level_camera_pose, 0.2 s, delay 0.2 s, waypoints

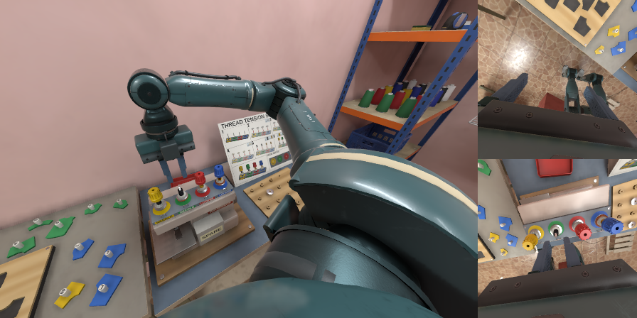R -161 281 304, 1 100 -1, 85 0 52, 25. L -436 228 -158, 0 100 0, 63 0 78, 110. Base. Head -51 37. Camera 1340, 0 60 80, 100 0 0
R460570326501600499585500552025 L391557211500600500563500578110 B500500500 E500500

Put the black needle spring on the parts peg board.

R459578325500600499586500552025 B500501500 E501500
